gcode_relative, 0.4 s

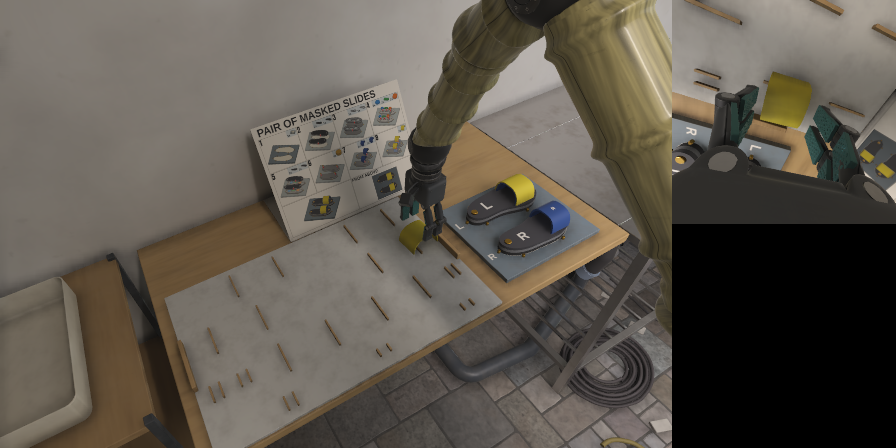R 564 -619 77, 1 0 -100, 83 -55 1, 73. Base. Camera 392 133 853, 33 -62 -71, -91 -41 -7

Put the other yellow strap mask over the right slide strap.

G91 G1 X1.2 Y1.0 Z-15.0
